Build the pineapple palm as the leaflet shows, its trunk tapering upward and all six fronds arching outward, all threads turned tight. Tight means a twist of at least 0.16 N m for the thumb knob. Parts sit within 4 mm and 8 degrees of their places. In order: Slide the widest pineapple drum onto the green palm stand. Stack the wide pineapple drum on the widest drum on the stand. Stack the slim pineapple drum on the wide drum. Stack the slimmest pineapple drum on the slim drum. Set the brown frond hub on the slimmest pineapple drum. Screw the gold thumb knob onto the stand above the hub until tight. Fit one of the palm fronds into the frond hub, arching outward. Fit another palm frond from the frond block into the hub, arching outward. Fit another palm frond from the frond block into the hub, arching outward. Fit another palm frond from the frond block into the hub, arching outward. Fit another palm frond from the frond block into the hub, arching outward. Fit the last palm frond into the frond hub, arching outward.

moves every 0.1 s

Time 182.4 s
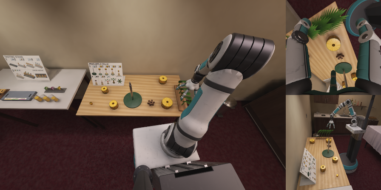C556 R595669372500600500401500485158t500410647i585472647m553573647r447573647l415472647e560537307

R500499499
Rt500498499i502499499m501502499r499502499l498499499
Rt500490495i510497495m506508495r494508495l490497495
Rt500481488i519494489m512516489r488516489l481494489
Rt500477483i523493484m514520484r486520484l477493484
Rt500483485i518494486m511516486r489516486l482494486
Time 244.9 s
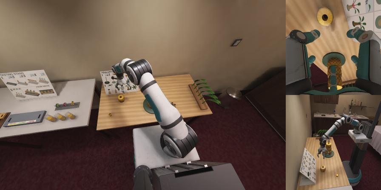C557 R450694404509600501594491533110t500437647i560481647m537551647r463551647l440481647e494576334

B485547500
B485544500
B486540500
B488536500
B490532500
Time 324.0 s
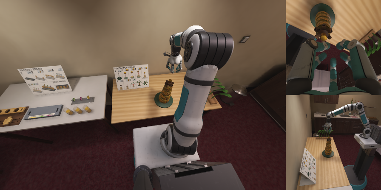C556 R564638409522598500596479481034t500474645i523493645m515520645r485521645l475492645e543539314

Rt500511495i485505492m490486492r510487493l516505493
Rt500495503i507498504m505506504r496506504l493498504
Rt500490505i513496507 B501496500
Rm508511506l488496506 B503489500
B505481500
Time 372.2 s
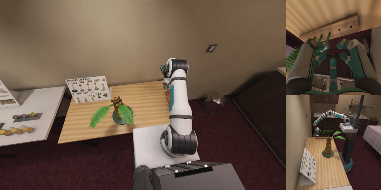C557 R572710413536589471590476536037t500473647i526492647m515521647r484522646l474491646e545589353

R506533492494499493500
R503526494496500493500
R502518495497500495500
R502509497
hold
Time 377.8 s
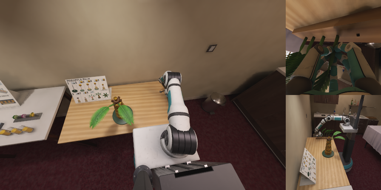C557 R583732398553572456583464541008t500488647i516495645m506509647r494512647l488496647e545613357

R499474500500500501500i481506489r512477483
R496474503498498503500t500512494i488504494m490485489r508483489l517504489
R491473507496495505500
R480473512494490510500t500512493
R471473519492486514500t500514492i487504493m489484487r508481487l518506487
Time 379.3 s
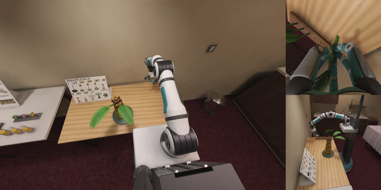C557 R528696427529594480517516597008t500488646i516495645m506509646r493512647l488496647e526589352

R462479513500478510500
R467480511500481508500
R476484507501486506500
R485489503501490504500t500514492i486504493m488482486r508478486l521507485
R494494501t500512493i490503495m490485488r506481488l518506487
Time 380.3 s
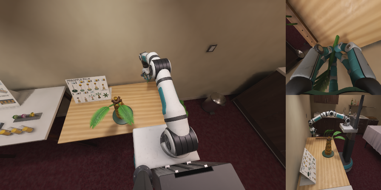C557 R513688432523597487487516598009t500487647i517495645m506509646r493512647l488496647e521584349

R501495499e500500501
R501489499e500493501
R501481499t500513493i491503496l519506487e500486501
R501476499e500482500
R501476499e500482500
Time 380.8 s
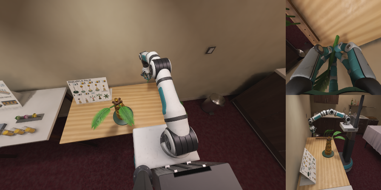C557 R513686432523597487487516598009t500487647i517495645m507509646r493512647l488496647e521585349

R501479499e500483501
R502480499e500483501
R502480499e500483501
R501480499e500483501
R501478499r506480487l519507486e500482501
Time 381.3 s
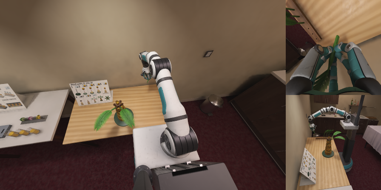C557 R513687432523597487487516598009t500487647i517495645m507509646r493512647l488496647e521585349

R501479499e500483501
R502480499i492503497m490485489r506480488e500484501
R501481499e500484501
R501481499e500484501
R501485498e500486502
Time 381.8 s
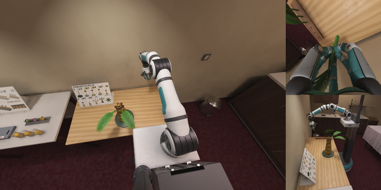C557 R513687432523597488487516598009t500487647i517495645m507509647r493512647l488496647e521585349

R502491498e500492502
R502497499
hold
hold
hold
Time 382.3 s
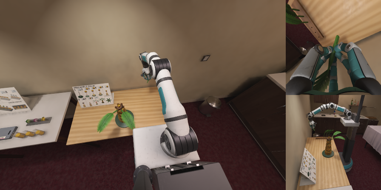C557 R513688432523597487487516598009t500487647i517495645m507509647r493512647l488496647e521585349

R499498498500499500500
R490496498499495501500
R479493497499490503500
R466491494498483505500t499514492i493502497r505479487
R456489490496479506500
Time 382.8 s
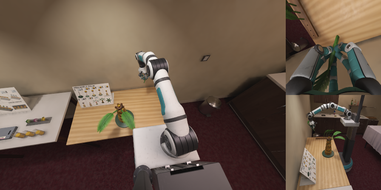C557 R501686430520597489467518593009t500487647i517495645m507509647r493511647l488496647e517583348

R451490486495477507500i492502497m489484487r506478486l520508485
R450491484495476508500t499515491i491503496m488483486r507477485l521508484
R451492480494476509500t499516490i490503496m488483485r508477484l522509483
R452492477493476511500t499518489i487503494m486481483r509475482l524509481
R454494475493477512500t499518489i486504494m486480482r509474481l525509480
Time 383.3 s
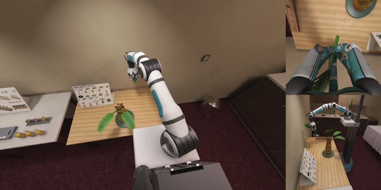C557 R473682420509598484427517566008t500488647i517495645m506509646r493511647l488496647e507581343

R456495473493477512500t499518489i487504494
R458496471492477512500t499517489m486480483
R460496471492478512500
R462496470493478513500
R464497469494478514500
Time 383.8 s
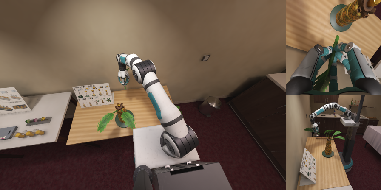C557 R450680404496596472404504527008t500488646i516495645m506509646r493511647l488496647e500581340

R467498469494478514500
R468498470494478514500
R471500471495478515500
R473502471496478515500t499515491i491502496m488483486r507476484l523509483
R477503472497478514500t499517490i489503495m487481484r509474482l525509481
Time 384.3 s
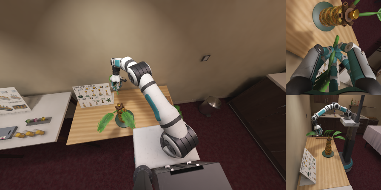C557 R432681387486590460404479485008t500488646i516495645m506509646r493511647l488496647e494581336

R480506473499477513500t499515491i491502496m488483486r507476484l523509482
R485509476501476512500t499513492i493502497m490485488r506478486l521508484
R488512478501477510500t499515491i491503496m488483486r507476484l523509482
R494516480500481504500t499517490i488503495m487481484r509474482l525509481
R499518482499486499500t499518488i487504494m486480483r509474481l526510479
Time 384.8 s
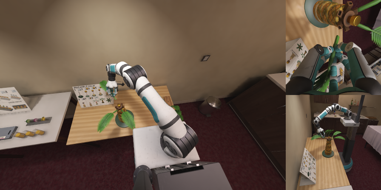C556 R425688375491588454422465449008t500488647i517495645m506509646r493511647l488496647e489584334

R503515486499491497500t499517489
R504511489499495496500t499517489
R504506494499498497500
hold
hold
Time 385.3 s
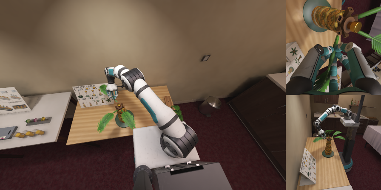C557 R426693372498588452424468444008t500488646i516495645m506509646r493511647l488496647e486589333

R501498499
hold
Rt499517489i488503495r509473481
Rt499517489
R502498498t499517489
Rt499517489
R502499499t499512493i494502498m491486489r506479487l520508485
Rt499512493
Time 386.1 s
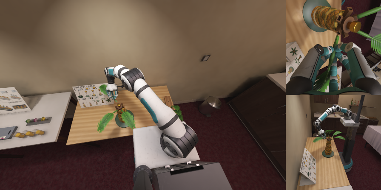C556 R426693372498588452424468444008t500488646i516495645m506509646r493511647l488496647e486588333

Rt499513493
R503499498501500499500t499513493
R505501497501501498500t499513492
R506502496501501498500t499513492
R505502495t499513492
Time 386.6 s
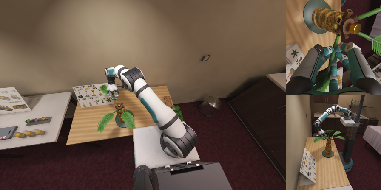C556 R428694371499588453422470445009t500488646i517495645m506509646r493512647l488496647e486587333

R502502496t499513493
R501503496t499513493
R500502497t499513493
R500502497t499513492
R500502498500500500500t498513492
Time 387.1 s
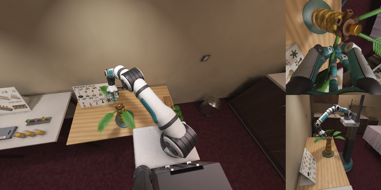C557 R428695370500588453422470445009t500488647i517495645m506509646r493512647l488496647e486587332

R500502498t498513492
R501500498501501502500t498513492
R505498497502504506500t498513493
R508497497504506510500t498513493
R510496497505507512500t498513493
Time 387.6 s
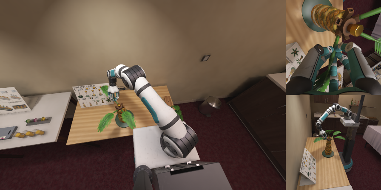C557 R428696369490589456422465448009t500488647i517495645m507509646r493512647l488496647e488581332

R511496498505507512500t498513492
R510497498504507511500t498513492
R508497498503505508500t498513492
Rt498513493m490486489
Rt498513493
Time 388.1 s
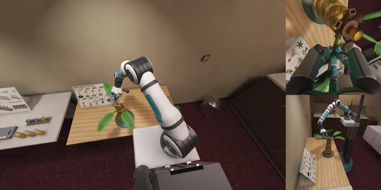C556 R431695369472589463424456453009t500488647i517495645m507509646r493512647l488496647e494571331

Rt498513493
Rt498513492
R503500498t498513492
R504503495t498513492
R505505494t498513493
